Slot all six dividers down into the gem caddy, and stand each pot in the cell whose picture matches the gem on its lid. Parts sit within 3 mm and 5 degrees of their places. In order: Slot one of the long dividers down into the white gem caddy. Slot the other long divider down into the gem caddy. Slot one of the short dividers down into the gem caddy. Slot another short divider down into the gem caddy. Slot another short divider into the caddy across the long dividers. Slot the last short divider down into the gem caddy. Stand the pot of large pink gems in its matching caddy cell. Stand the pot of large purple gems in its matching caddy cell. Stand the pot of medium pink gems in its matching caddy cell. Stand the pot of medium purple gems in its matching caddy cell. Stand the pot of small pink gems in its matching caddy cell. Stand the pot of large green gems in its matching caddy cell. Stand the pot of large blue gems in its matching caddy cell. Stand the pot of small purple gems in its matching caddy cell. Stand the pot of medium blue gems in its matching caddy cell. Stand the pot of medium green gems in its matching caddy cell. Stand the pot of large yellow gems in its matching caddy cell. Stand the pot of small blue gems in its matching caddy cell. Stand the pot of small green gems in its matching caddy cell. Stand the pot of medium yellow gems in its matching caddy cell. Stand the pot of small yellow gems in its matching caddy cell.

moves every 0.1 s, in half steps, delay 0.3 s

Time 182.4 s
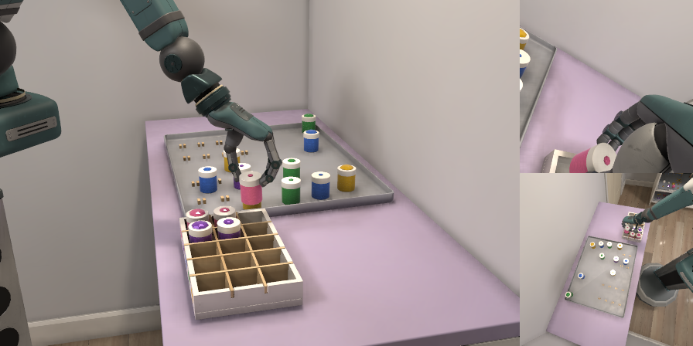C522 R495599485500600496597499475033t515521624i521568625m504570626e416475506

hold
hold
hold
R501516503
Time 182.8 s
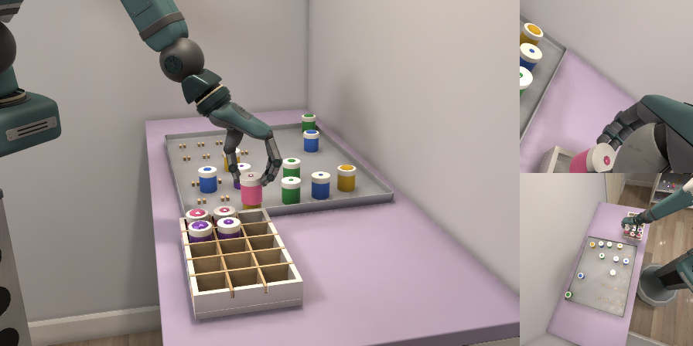C522 R495599485500600491598498482033t515521624i521568625m504570626e417475507

R501534503
R501548503
R500550500
R500548500
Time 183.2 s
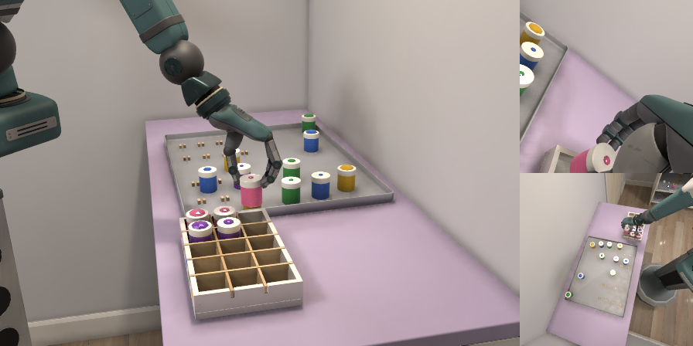C522 R495602485500600491598498482033t515521624i521568625m504570626e419477506

R500544500
R500532500
R500522500
R500512500
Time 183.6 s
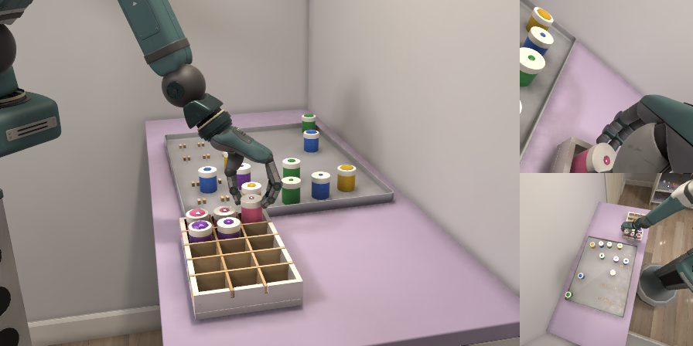C522 R495612485500600491598498482033t515521624i521568625m504570626e425483504

hold
hold
Rt501509499i500495499m500495498
Rt500503500i500498500m500498500
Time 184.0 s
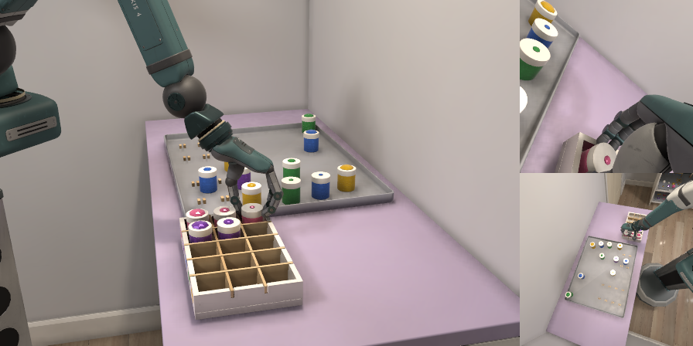C522 R495615485500600491598498482033t515521624i521568625m504570625e427484504

Rt500499500i500501500m500501500
R499498502t500497500i500503500m500503500
R499476502500498500500t500495500i500505500m500505500
R501456507t500486500i500517500m500516500
R509458542503494499500t500490500i500514500m500513500
R518476579505490498500m500508500
R525492600506486497500t500499500
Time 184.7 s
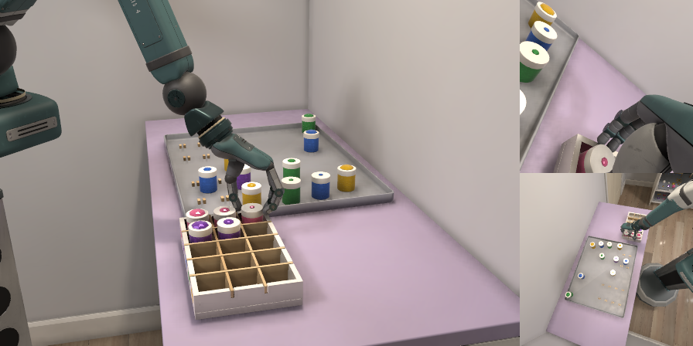C522 R495610486501600491598498483046t515515624i521575626m504577626e424482505

R526500606506486497500
R527500608508486498500
R527500613508486498500
R527500613508488498500
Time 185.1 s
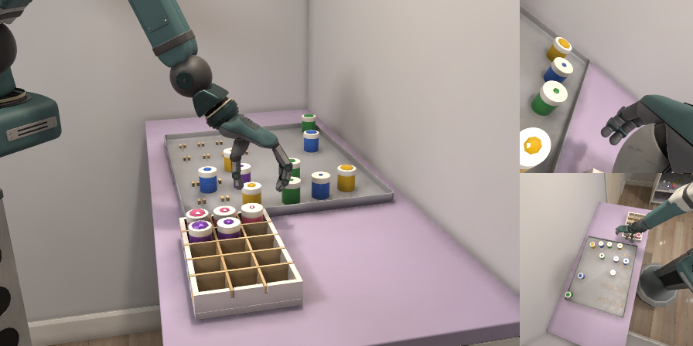C522 R499607503503600494600497491062t515508624i521585625m504585626e424480512

R525502612508488498500
R526500610508488498500
R528500611508488498500
R525500612510490499500
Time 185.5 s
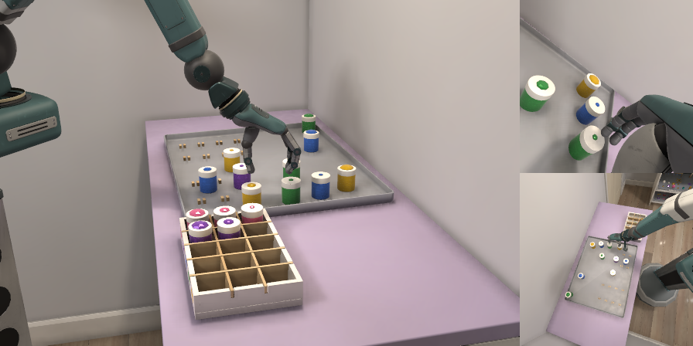C522 R505608525504600500600496500062t515509624i521585625m504585626e427482521

R525502612510490499500
R525502612510490499500
R526500610507490499500
R526500610509490500500
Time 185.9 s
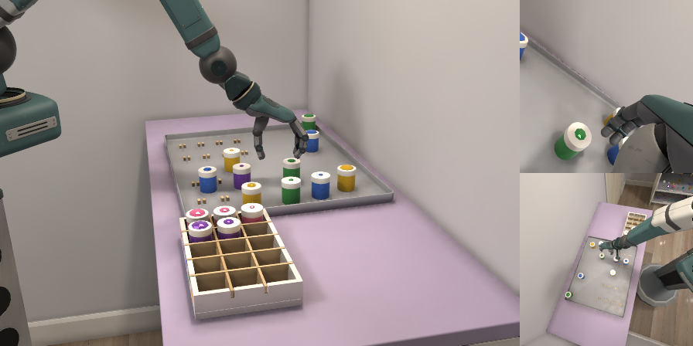C522 R510608547505600507600495508062t515509624i521585625m504585626e429485530

R526500610509492500500
R526502610509492500500
R526500610509492500500
R526500610510494499500
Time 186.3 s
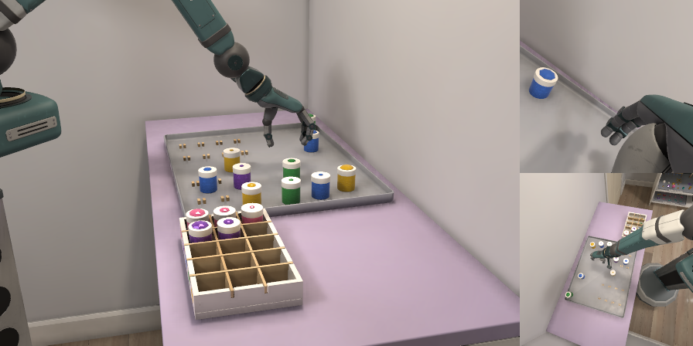C522 R516608570504599513599494514062t515509624i521585625m504585626e432490540

R525500608509494500500
R525502608509494500500
R525500608509496500500
R525500608509496500500
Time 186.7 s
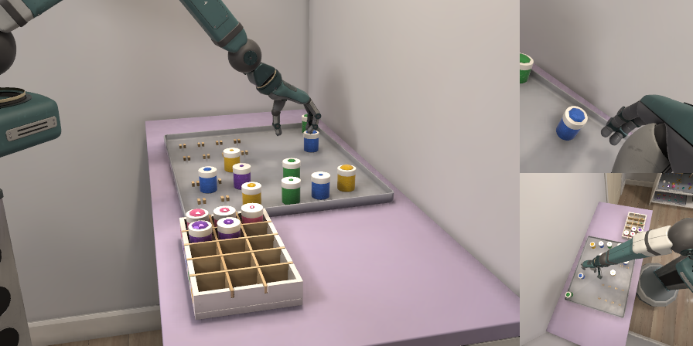C522 R521608592502598518598494518062t515509624i521585625m504585626e434497549

R527500608509496500500
R528502607509498500500
R526502606508498502500
R525500603508498502500
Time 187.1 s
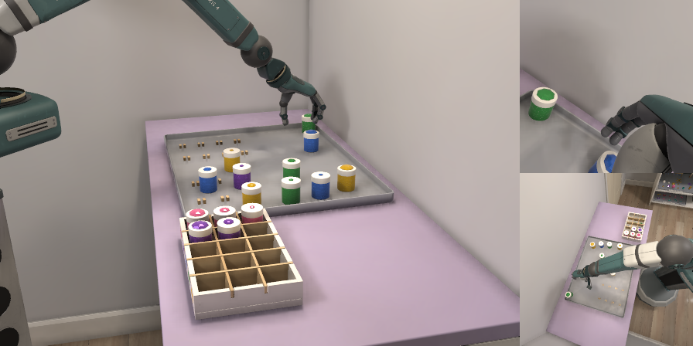C522 R526608614500597524598494521062t515509624i521585625m504585626e437507558

R525500596509498500500
R520500575507500499500
R512500552504500500500
R506500526
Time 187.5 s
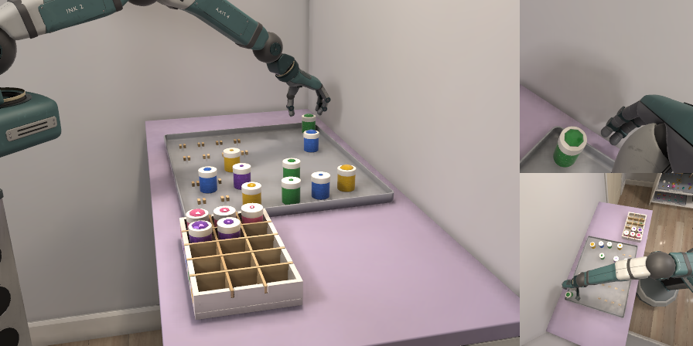C522 R532608635498596529597495523062t515509624i521585625m504585626e438523566

hold
hold
hold
R502512501t500506500i500495500m500495500
